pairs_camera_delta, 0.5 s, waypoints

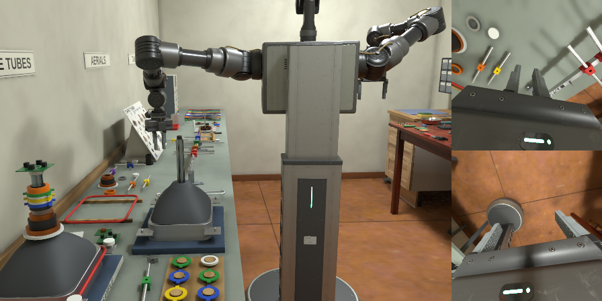R 703 -259 1937, 2 97 23, 100 -3 5, 110. L -286 -16 1746, 1 97 22, 89 -11 44, 25. Base. Camera 516, -2 -97 -23

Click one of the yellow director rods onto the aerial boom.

R: position x=+0 y=+0 z=+0 rotation rx=-0.1 ry=+0.3 rz=+0.1 | L: position x=-41 y=+48 z=-100 rotation rx=+0.5 ry=+20.2 rz=+4.6 | base forward=+0 left=+0 turn_left=+0.0
